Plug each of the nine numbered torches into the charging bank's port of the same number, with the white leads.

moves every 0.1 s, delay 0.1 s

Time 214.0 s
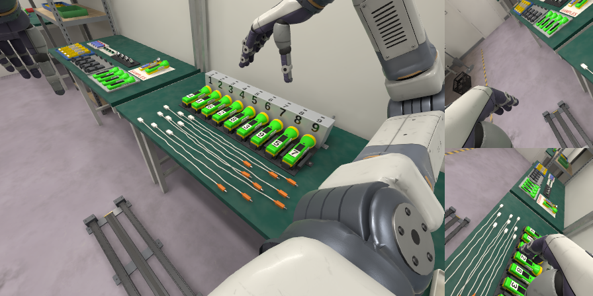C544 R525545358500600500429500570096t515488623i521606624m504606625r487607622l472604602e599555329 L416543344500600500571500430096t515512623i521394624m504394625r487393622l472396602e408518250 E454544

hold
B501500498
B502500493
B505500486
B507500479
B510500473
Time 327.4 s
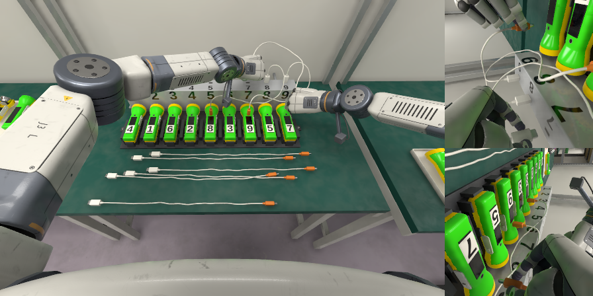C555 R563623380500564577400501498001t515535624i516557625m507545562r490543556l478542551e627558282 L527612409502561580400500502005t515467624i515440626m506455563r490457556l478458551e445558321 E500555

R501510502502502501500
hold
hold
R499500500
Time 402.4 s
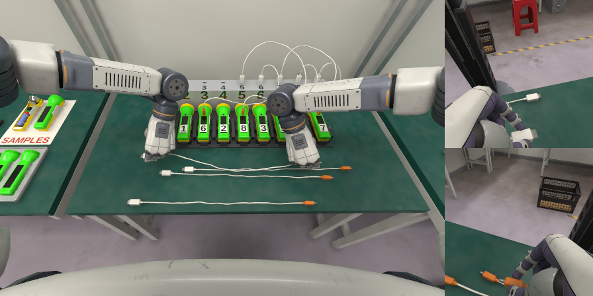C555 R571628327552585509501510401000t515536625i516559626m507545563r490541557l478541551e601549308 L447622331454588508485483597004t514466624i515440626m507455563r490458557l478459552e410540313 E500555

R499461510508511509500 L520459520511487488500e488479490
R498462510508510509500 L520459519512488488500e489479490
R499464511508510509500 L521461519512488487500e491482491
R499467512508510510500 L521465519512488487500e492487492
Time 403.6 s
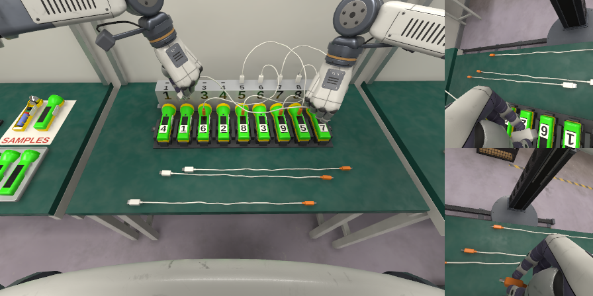C555 R569595342524594525453533418000t515536625i516559626m507545563r490543556l478542551e618536292 L476588357490592537429467562004t515466624i515440626m507455562r490457556l478459551e403528307 E500555

R499501518508510510500 L531503527512488487500
R498504518508510509500e506503494 L531503527512488487500
R498505519509510509500 L530505529512489487500
R498506519509510510500 L528507532512489488500
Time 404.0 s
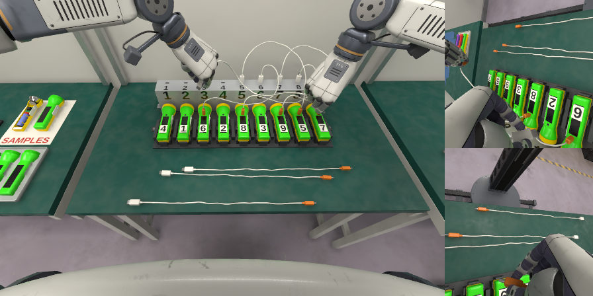C555 R568594349515593532438534430000t515536625i516559626m507545563r490543556l478542551e621538290 L488588368498586550415472544004t515466624i515440626m507455562r490457556l478459551e406529309 E500555

R499507519509510510500 L525512537512488488500
R499507519508510510500 L522516542512488487500e517514511
R499507520508510510500 L517521547512488487500
R497507520509510510500 L512524551512489488500
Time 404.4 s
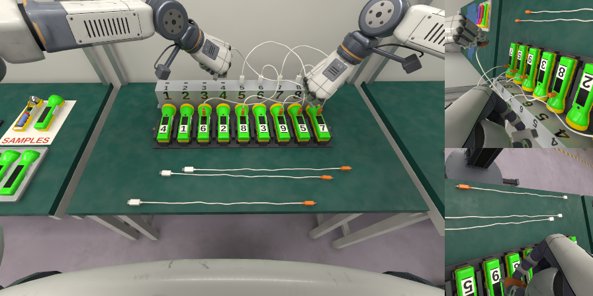C555 R567596356509591540426533442000t515536625i516559626m507545563r490543556l478542551e623541287 L497591380502579561406480529004t515466624i515440626m507455562r490457556l478459551e411534313 E500555

R498507519509510509500 L509527550511489490500
R498507518508510509500 L507530546510490490500e524528511
R498505516507508508500e503507497 L505532536509492492500e520527508
R499504513506507507500e503504496 L502535525508493493500e517524505
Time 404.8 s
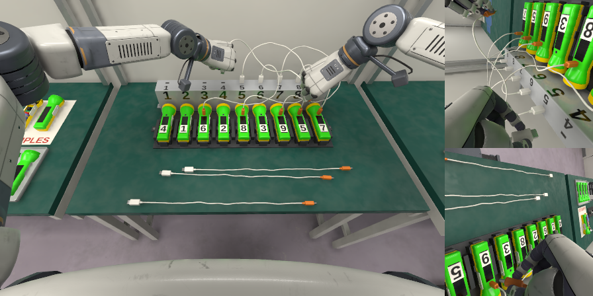C555 R566599365504586550414528458000t515536625i516559626m507545563r490543556l478542551e625545285 L503600402504568573401494510004t515466624i515440626m507455562r490457556l478459551e420544317 E500555

R499503509505505505500 L501532514506495495500e512518503
R499503506504504503500 L500525507504497497500e509511502
R499501504502502502500 L500513504e505507501
Le502503500
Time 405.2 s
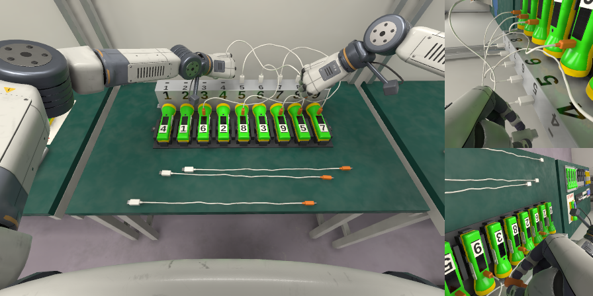C555 R566600370502583556409525466000t515536625i516559626m507545563r490543556l478542551e626546284 L504611409503562579400501503004t515466624i515440626m507455562r490457556l478459551e425551319 E500555

hold
L500500500
hold
hold
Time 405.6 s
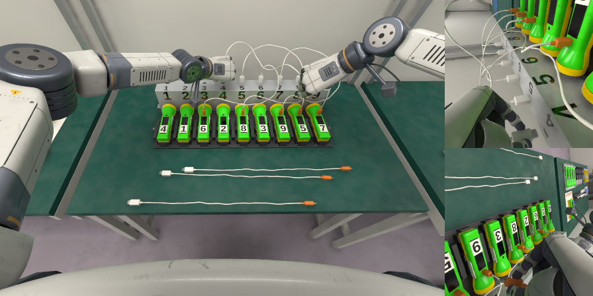C555 R566601370501583556409524467000t515536625i516559626m507545563r490543556l478542551e626546284 L504613410503561579400501503004t515466624i515440626m507455562r490457556l478459551e425553319 E500555

hold
L499502500500499499500
L498504500500498498500e500499499
L498506500500497498500e499503499
L498507501500497498500e498509499
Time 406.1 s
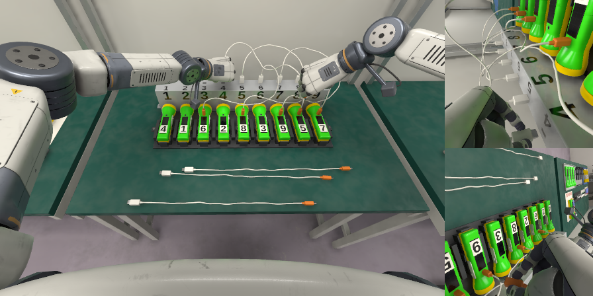C555 R566601370501583556409524467000t515536625i516559626m507545563r490543556l478542551e626546284 L503614410503561579400502502004t515466624i515440626m507455562r490457556l478459551e426552319 E500555

L499507501e498512499
L499507500500498499500
L499505500499499499500
L498504501498499499500
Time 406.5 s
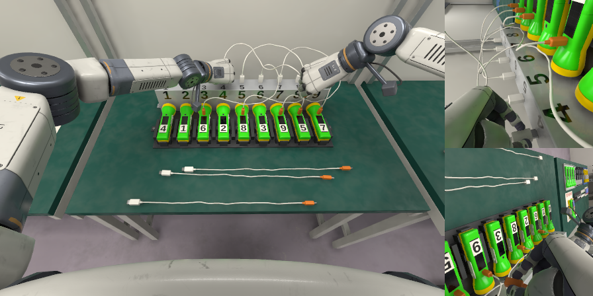C555 R566600370501583556409524467000t515536625i516559626m507545563r490543556l478542551e626546284 L503616410502561579400505498004t515466624i515440626m507455562r490457556l478459551e425556318 E500555

R500500500e501500500 L498503503497499499500e504497501
Re500499500 L499503503495499499500e502506500
L499503503493500499500
L498503502497500500500
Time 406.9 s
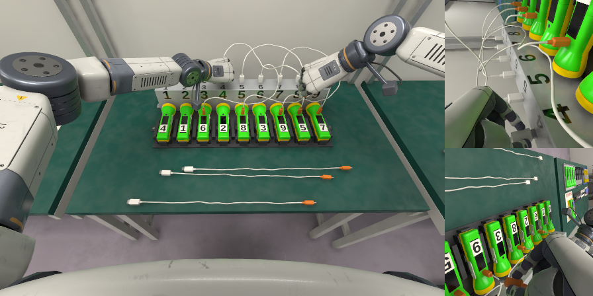C555 R566600370501583556409524467000t515536625i516559626m507545563r490543556l478542551e626546285 L502617411502565576400506497004t515466624i515440626m507455562r490457556l478459551e425556319 E500555

L498504500502500501500
L500505497505500501500t504482494
L501507495505501500500
L500506496506500500500e489520495
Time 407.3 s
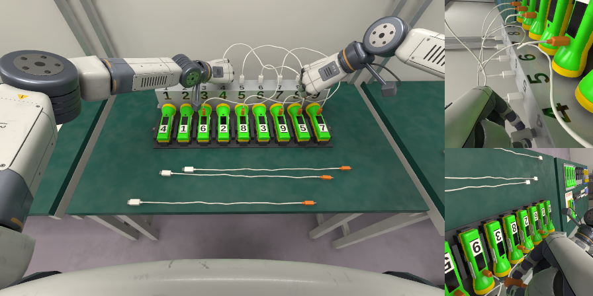C555 R566601370501583556409524467000t515536625i516559626m507545563r490543556l478542551e626546285 L502617411502564577400506497004t515466624i515440626m507455562r490457556l478459551e426555319 E500555

L500506498e495513498
L500504502499499500500e507487502
L499502504496500500500e513477505
Le509483503
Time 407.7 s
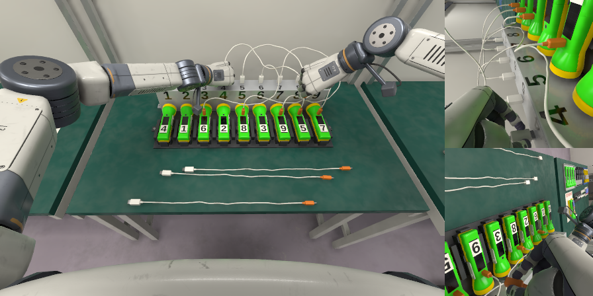C555 R566601370502583556409524467000t515536625i516559626m507545563r490543556l478542551e626546285 L503618409502560580400507498004t514466624i515440626m507455562r490457556l478459551e425557319 E500555

Le503493500
hold
hold
hold
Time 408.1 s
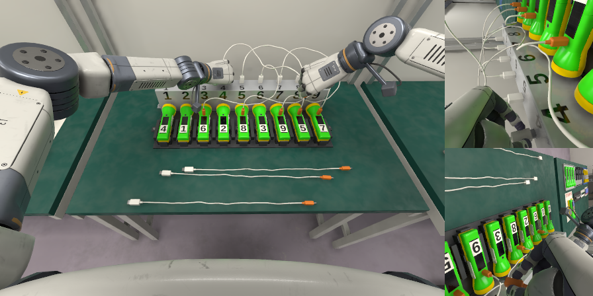C555 R566601370501583556409524467000t515536625i516559626m507545563r490543556l478542551e626546285 L503617410502562578400507498004t515466624i515440626m507455562r490457556l478459551e427553319 E500555

L502506500496499500500
L500506502493499500500e532465505
L498505505491498500500e545458504
L498506505491498500500e535474501
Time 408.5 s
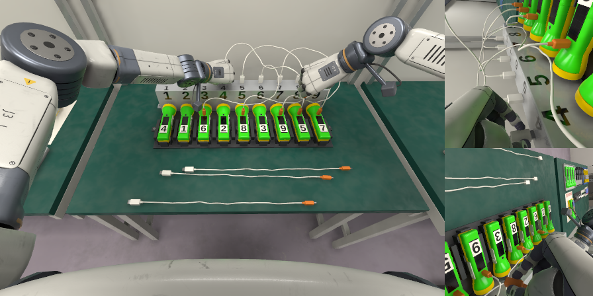C555 R566601370502583556409524467000t515536625i516559626m507545563r490543556l478542551e626546285 L503617411502566575400507497004t514466624i515440626m507455562r490457556l478459551e432547321 E500555

L499508502497498500500e504501500
L500510498503500500500e473529499
Re500501500 L500510495508500500500t507482494e457551496
L498508499e472537496
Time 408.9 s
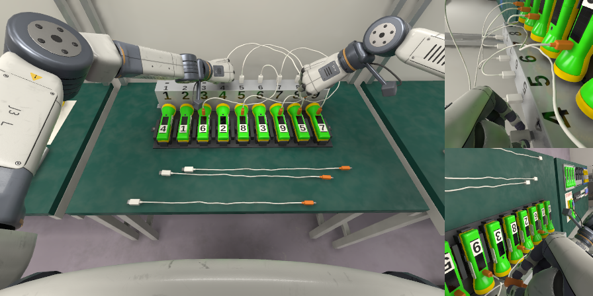C555 R566600370501583556409524467000t515536625i516559626m507545563r490543556l478542551e626546285 L503618410502567574400508495003t512466624i515440626m507455562r490457556l478459551e435543321 E500555

L497506503499499500500
Re501500500 L498504506492500501500e536462504
L498503507489500501500e545458503
L497501508488500500500e538475502
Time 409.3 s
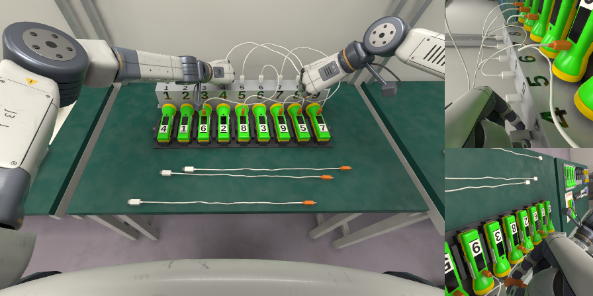C555 R566600370502583556409524467000t515536625i516559626m507545563r490543556l478542551e626547285 L503618410502568573400507495004t514466624i515440626m507455562r490457556l478459551e433546321 E500555

L497503504493499500500e511497501
L498506500503499500500e481516499
L499507497511499501500
L499507496514500501500
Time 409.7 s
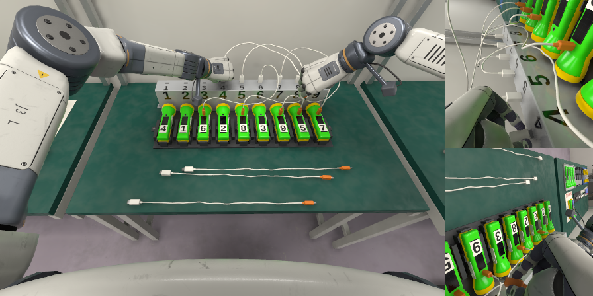C555 R566600370501583556409524467000t515536625i516559626m507545563r490543556l478542551e626546285 L502618411502571571400508494004t515466624i515440626m507455562r490457556l478459551e438541321 E500555

L498506498511500501500
L497504501505500500500
L498503502500500500500
hold
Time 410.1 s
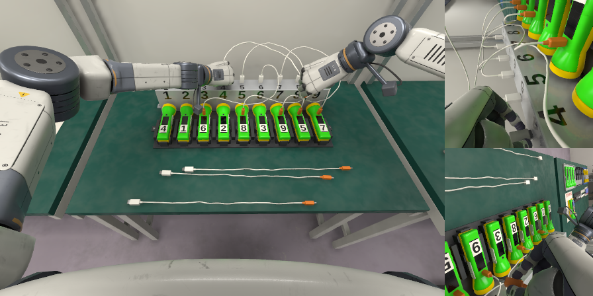C555 R566600370501583556409524467000t515536625i516559626m507545563r490543556l478542551e626546285 L503618410502562578400508496004t516466624i515440626m507455562r490457556l478459551e427554319 E500555

hold
hold
L499502501
L499501501t503487496i503515495
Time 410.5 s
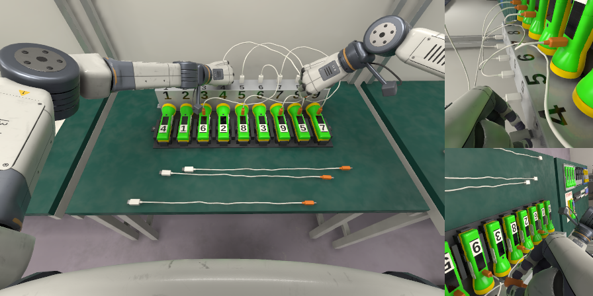C555 R566600370501583556409524467000t515536625i516559626m507545563r490543556l478542551e626546285 L503618410502562578400508496004t516466624i515440626m507455562r490457556l478459551e427553319 E500555

L500500501t501495499i501505499
L500499500t500501500i500499500
Lt500503500i499497500
L499497501t500505500i499495500
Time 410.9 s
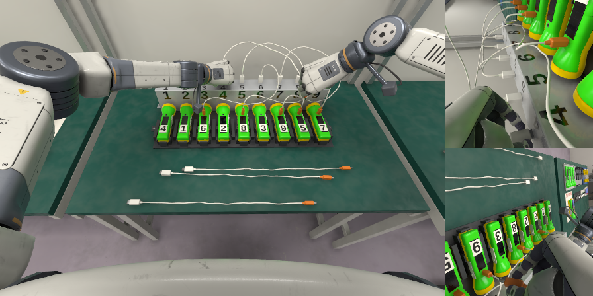C555 R566600370501583556409524467000t515536625i516559626m507545563r490543556l478542551e626546284 L503618410501563578400508495007t516468625i516439626m507455562r490457556l478459551e427552319 E500555

L500490502t499506499i499494499m500501505r500500503l501501504
L500483504t499494500i501506500m499502512r501502510l501502509
L501483503t499494500i501506500l501502508
L501487503
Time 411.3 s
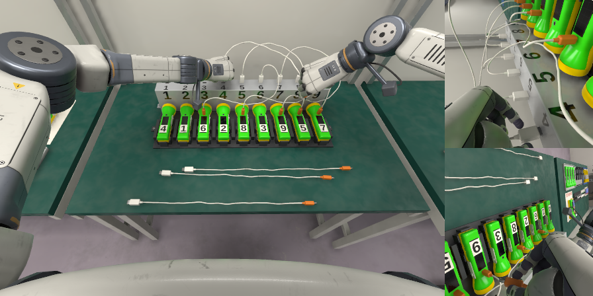C555 R566600370501583556409524467000t515536625i516559626m507545563r490543556l478542551e626546284 L502613411501563578400508495008t515470625i515437626m506457570r490459562l479460557e428549319 E500555

L501493501t500498499i500504499
L500497501t501492497i501510497m500500499r499500500l500500499
Lt501487496i502514495m501500497r499500497l500500497
Lt499498501i500503501m501500500r500500501l500500501
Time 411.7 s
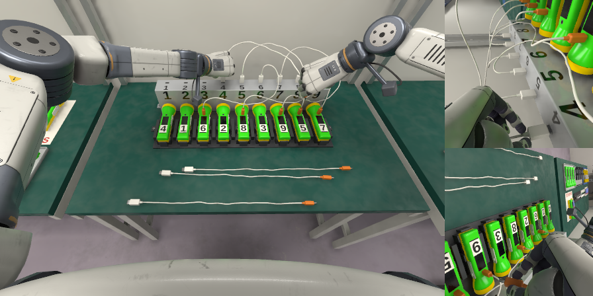C555 R566600370501583556409524467000t515536625i516559626m507545563r490543556l478542551e626546284 L503611411501563578400508495000t516463623i516446624m506457574r490460565l479461559e429545319 E500555

L500501500t499504501i499498501m500500501r500500501l500500501
Lt500496499i501505499m500500501r500500501
L499503500t501487496i502514495m500500497r500500497l501500498
L499504500t502485495i503515494
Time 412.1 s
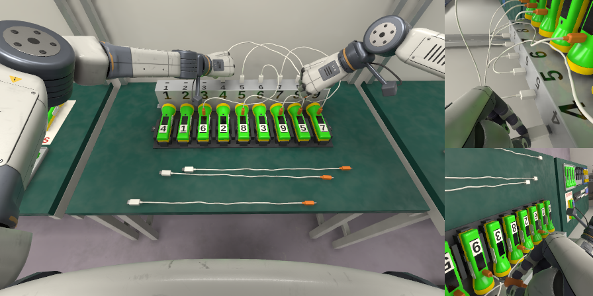C555 R566600370501583556409524467000t515536625i516559626m507545563r490543556l478542551e626546284 L503611411501563578400508495000t515462624i516447625m506457574r490460565l478461559e429545319 E500555

L499506499t501491498i502508497m500500497r500500497l501499497
L499508499t501489497i502510496m500500497r500500497l501500497
Lt501488496i502512495m500500497
L500508500t501487495i502514494m500500497r500500497l500500498
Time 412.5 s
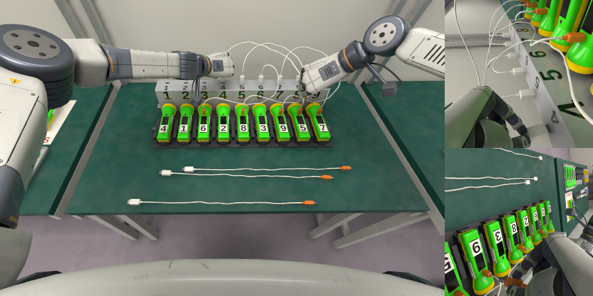C555 R566600370501583556409524467000t515536625i516559626m507545563r490543556l478542551e626546285 L502611412501562578400508495000t515461624i517447625m507457570r490460562l479460556e428547320 E500555

Lt501485494i502516493m500500497r500500497l500500498
Lt501484494i502517493m500500497l500500498
Lm500500497r500499497l500499498
L500508500
L500510499m500499498l500499499
